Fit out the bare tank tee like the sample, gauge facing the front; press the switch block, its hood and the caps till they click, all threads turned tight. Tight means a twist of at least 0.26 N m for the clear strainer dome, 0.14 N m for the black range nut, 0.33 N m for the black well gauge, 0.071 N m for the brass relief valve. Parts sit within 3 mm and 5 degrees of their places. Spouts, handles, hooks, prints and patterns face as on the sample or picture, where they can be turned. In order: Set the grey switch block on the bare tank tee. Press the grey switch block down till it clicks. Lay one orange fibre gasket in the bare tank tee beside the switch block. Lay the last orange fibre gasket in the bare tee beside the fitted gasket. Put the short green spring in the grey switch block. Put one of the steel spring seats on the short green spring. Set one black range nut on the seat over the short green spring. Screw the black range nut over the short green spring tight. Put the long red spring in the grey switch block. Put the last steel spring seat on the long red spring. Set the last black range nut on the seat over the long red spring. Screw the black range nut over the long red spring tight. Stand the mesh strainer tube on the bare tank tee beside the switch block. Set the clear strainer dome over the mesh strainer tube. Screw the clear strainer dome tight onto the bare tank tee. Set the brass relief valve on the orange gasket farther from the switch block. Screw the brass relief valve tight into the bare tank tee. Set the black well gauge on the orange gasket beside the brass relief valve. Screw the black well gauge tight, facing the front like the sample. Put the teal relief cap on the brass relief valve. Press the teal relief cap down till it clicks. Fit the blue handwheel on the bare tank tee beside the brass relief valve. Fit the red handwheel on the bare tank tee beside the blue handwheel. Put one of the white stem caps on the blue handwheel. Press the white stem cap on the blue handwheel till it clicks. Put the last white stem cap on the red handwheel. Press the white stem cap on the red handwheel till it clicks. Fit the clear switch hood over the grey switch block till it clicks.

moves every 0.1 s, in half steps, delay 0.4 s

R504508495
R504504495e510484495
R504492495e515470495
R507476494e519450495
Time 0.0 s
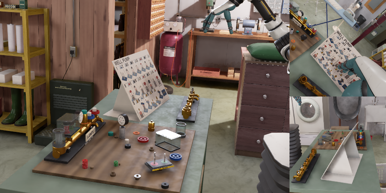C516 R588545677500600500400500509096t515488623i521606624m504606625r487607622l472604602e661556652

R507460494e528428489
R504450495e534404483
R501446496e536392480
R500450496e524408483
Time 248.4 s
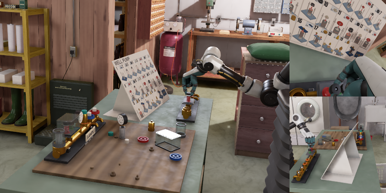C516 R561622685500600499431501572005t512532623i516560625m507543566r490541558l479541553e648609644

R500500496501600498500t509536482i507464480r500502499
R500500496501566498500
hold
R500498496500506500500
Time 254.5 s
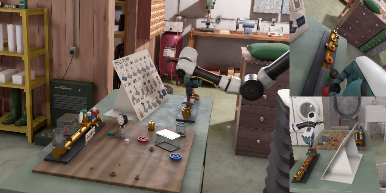C516 R562622685500600500543500590006t515533624i515561625m507545563r490543556l478542551e621600630

R503500499502492501500t500498500i500502500
R503500499502478501500t500497500i500504500
R503502499500444500500t500494499i500506499m500500502r500499502l500499501
R501502498500408500500i500506500m500498504r500498504l501498503
R503500499500388500500t500496500i500503500m500498508r500497505l501498506
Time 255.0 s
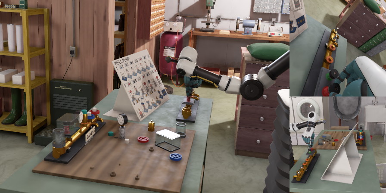C516 R562622685500600499543500590006t515532624i515562625m507545563r490543556l478542551e621599630

R503500499500384500500t500499501m500499507r500499506l500500504
R501500496500382500500m500500506l500500502
R500500496499382502500t500501500m500500502r500501503l500500502
R500500496499386502500m500500502r500500502
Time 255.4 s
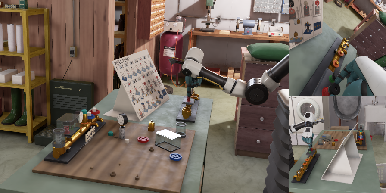C516 R562622685500600500509500600015t515526624i515568625m507545565r490542558l478541552e629605631

R500500496499388502500r500500502
R500500496499388502500l500500501
R499500497497390501500m500501501r500499501
R501500498497392501500l501500501
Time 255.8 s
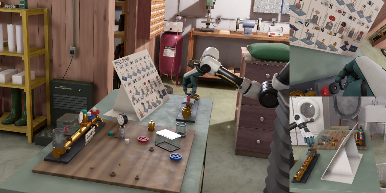C516 R562622685501600500434500575016t515524625i515569625m507543572r490541564l478540557e647609643

R500498500497392501500
R500500500498396499500
R498500499498396499500l500499501
R499500497500394500500
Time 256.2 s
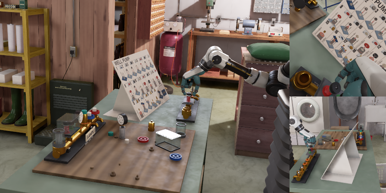C516 R562622685501600501400501507016t515525624i515569625m507543574r490541566l478540558e659600662

R498498499499394502500
R499498497499406502500
R500498494498442499500
R504500495
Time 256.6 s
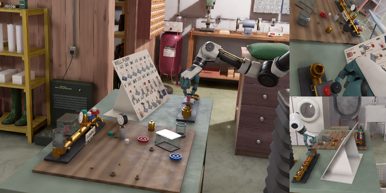C516 R562622685501600500416501446016t515525624i515569625m507544574r490540566l479540559e648591667

hold
hold
hold
hold
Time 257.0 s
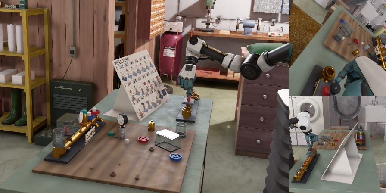C516 R561622685500600500468499405016t515525624i515569625m507544574r490540566l479539560e628583663

R497500497t500504500i500497500
R497498497
Rt500504500i500497500
R501500498502508501500t500504500i500496500
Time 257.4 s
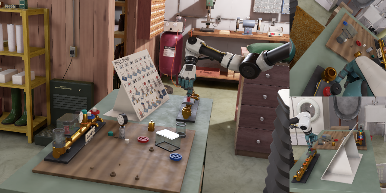C516 R562622685500600499472500404016t515525624i515569625m507544574r490540566l479539560e628583662

R501502498502542501500
R503502499500580500500t500501500i500496500
R505500498499600502500i499500500
R503500497499606502500t501514496i502486496m500500499r500501499l500501499
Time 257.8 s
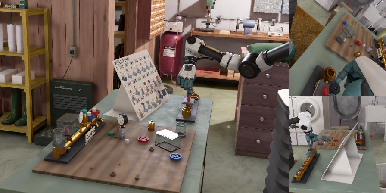C516 R561622685501600500472500404012t515528624i516567625m507544574r490540566l479539560e627582662

R501500496499604502500t503528489i505472488m500500497r500500497l501500497
R500502496499604502500t505537482i508463480
R500500496500604500500m500500497r500500497l501501497
R500500496500606500500t505536482i508464481m500500497r500500497l501501497
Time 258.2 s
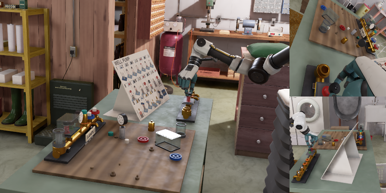C516 R561622685501600500433501426009t515530624i515565626m507544574r490540566l479539560e643589666

R499500497502606501500m500500497r500500497
R499500497502606501500m500500497r500500497l500500498
R499500497502608501500
R498500499500608500500m500500497r500501497l500500498
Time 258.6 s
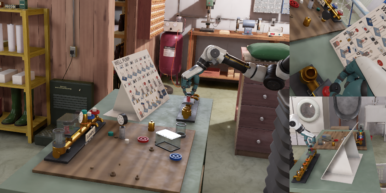C516 R562622685501600500402500480005t515533624i515562625m507544572r490540563l479539557e658597665

R498500499501608498500
R498500499501606498500m500500497l500501498
R499500497501604498500
R498500499501606498500t505537481i507465481m500501498r499501499
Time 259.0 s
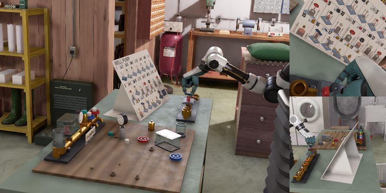C516 R562622685499600499419500558005t515533624i515562625m507544568r490540560l479540554e652608649

R498500499501608498500
R501500498501600498500
R501500498501566498500r500501499l500501499
hold
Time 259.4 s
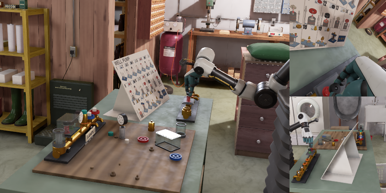C516 R562622685499600499470500595005t515533624i515562625m507544565r491541557l479540552e636608633

hold
hold
Rt504520493i503481493
R500500500497498497500t499500500i499500500
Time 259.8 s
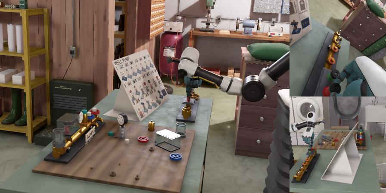C516 R561622685499600501541500591006t513533624i516562625m507545563r490542557l478541551e622600630

R500500500497492497500t500498500i500502500
R501500498498478499500t500496500i500504500
R501502496500444500500t501494500i500505500m500500502r500499502l500499501
R503500497500408500500t502494500m500499506r500498506l501497503
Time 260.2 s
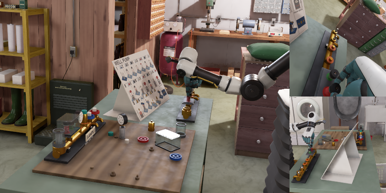C516 R561622685499600501543500590006t513533624i516562625m507545563r490542556l478542551e621600630

R503500497500388500500t501497500i499501500m499498508r500500505l500499504
R503500497500384500500t501500500i499500500m499499507r500499503l500499503
R501502498500384500500m499500505r500500502l500501504
R499500497500384500500m500500502r500500502l501499504
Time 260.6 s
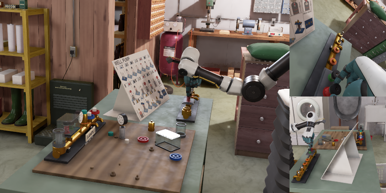C516 R561622685500600499527501596013t513528624i516566625m507545564r490542556l478542551e624602630

R499500497499386502500m500500502r500500502l501499504
R500500496499384502500r500500502
R501502496498384499500r500500502
R501500496498384499500r500500502
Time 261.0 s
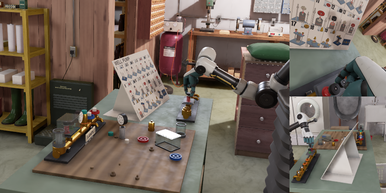C516 R562622685501600500450501587016t514525624i515568625m506543572r490540561l478540555e642609638

R501500498497390501500
R498500499497394501500
R498500499497394501500
R498500499498394499500
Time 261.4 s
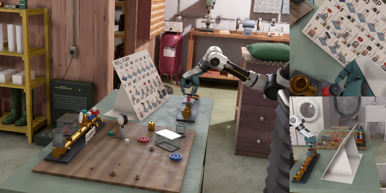C516 R561622685501600501403501523015t514525624i515568625m506543574r490541564l479539559e656603658

R500500500498396499500
R501500498500394500500
R501498496500412500500
R502498494500450500500
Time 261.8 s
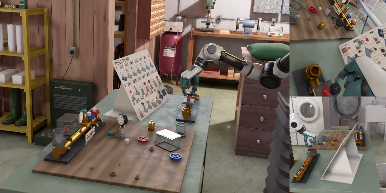C516 R561622685501600501413501450015t514525624i515568625m506543574r490540565l479539559e651593667

hold
hold
R503500499500500500500
hold
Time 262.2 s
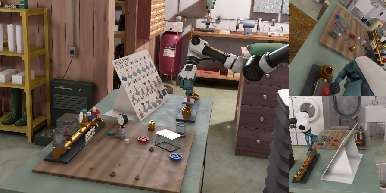C516 R561622685500600501459501409015t514525624i515568625m506543574r490540565l479539559e630584663

hold
Rt501504500i500496500
hold
R501500496t500504500i500495500
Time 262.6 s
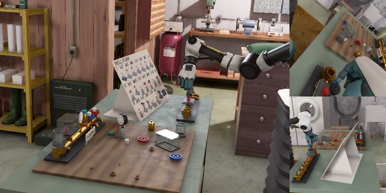C516 R561622685500600500472500404015t514525624i515568625m506543574r490540565l479539559e628583662

R503502497500508500500t500503500i500495500
R503502499502542501500t500503500i500495500
R503502499502580501500t500499500i500495500
R503500497500602500500t501511497i502488496m500500499
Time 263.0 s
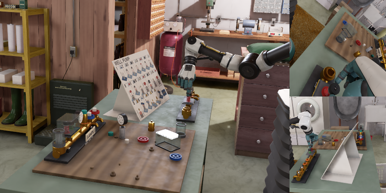C516 R561622685500600500472500404011t515528624i515566625m506543574r490540565l479539559e628583662

R503500497497608501500t503525491i505474489m500500497r500500497l500500498
R501502498499608502500t506538482i508463479l501500497
R501500496500608500500m500500497r500500497
R501500496500608500500t507538482i508463480m500500497r500500497l501501497
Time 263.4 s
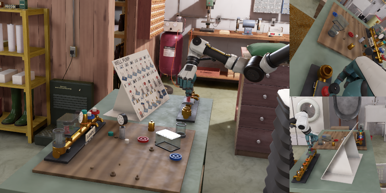C516 R561622685500600501447501415009t514529624i515563626m506543574r490540565l479539559e637588665

R500500496501612503500m500500497
R500500496502612501500m500500497r500500497l500500498
R501500496502614501500t507538481m500500497r500500497l500500498
R500500496500614500500
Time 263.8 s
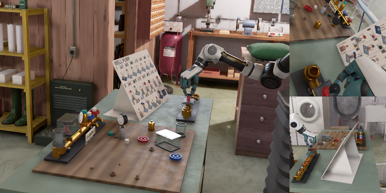C516 R561622685501600500404501473006t514532624i515561625m506544571r490540563l479539557e655595666

R500500496500618500500i508463479m500500497r500501498l500501498
R499500497501618498500
R499500497501618496500t507537482m500500497r499501498
R500500496501612496500m500501498r499501499l500501499
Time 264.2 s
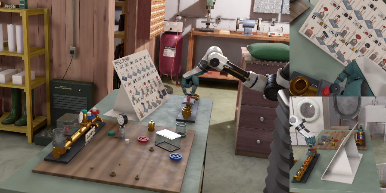C516 R561622685501600499412501547005t514532624i515561625m506544567r490540559l479539554e654606652

R500500496503592499500
R499500497503574499500
R499500497501566498500t508537482r500501499l500501499
R499500497500556500500
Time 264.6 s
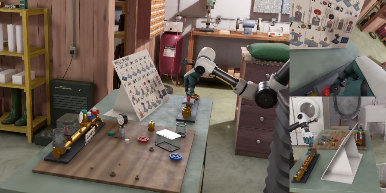C516 R562622685500600499464501593005t513532624i515561625m506544565r490541557l479540552e637608634

R499500497500532500500
hold
hold
R501500498500500500500
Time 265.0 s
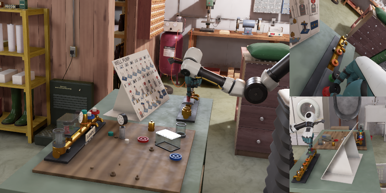C516 R562622685500600500530500596006t513532624i515561625m506545563r490542556l478541551e624602630

hold
hold
hold
hold
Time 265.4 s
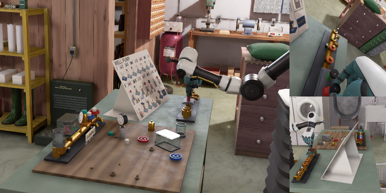C516 R562622685500600500543500590006t514532624i515561625m506545563r490542556l478542551e621599630

R499500497t504520493i504480492
R497498497t499500500i500499500
R497498497500492500500t500498500i499502500
R497500497500478500500t500496500i499503500
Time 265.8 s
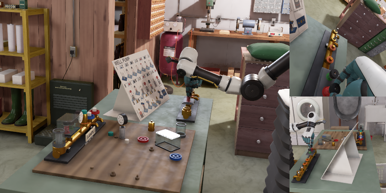C516 R562622685499600500543500590006t514532624i515561625m506545563r490542556l478542551e621600630

R501500498500442500500t501494500i500505500m500500502r500499502l500499501
R503500499500408500500i500505499m500500504r500497503l501497503
R505500498501390498500i500503499m500499504r500498506l500499504
R503500497500386500500t501499500i500501500m500499508r500499504l501499506
R501500498500382500500m500499507r500500503l501499505
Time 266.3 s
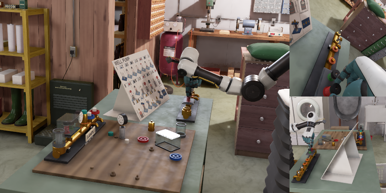C516 R561622685499600500533501594011t514529624i515565626m506545563r490542556l478542551e622600630

R499500497500384500500i500499500r500500502
R500500496500386500500r500500502l500500502
R501502496499388502500t500501500m500500501r500500502
R501502496499390502500r500500502l500500501
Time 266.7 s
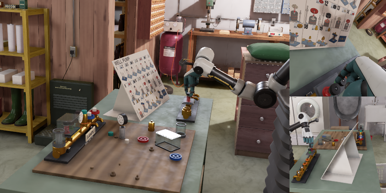C516 R561622685500600499459501591017t515525624i515569625m506543570r490540561l478540556e637608634

R501500498497390501500r500500502
R501500498498392499500
R500500500498394499500
R500500500498396499500
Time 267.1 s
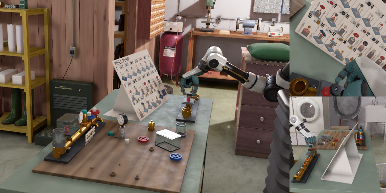C516 R561622685501600501410501543016t515525624i515568625m506543573r490540564l478539559e654606652

R498498499497394501500
R498500499497394501500
R500500500500396500500
R501500498500406500500
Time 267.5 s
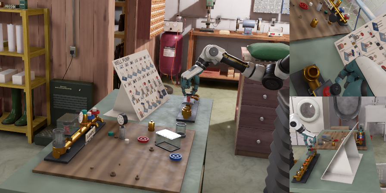C516 R562622685501600501408501462015t515526624i515568625m507543574r490540565l478539559e655595666

R501498496500442500500
hold
R505500498
hold
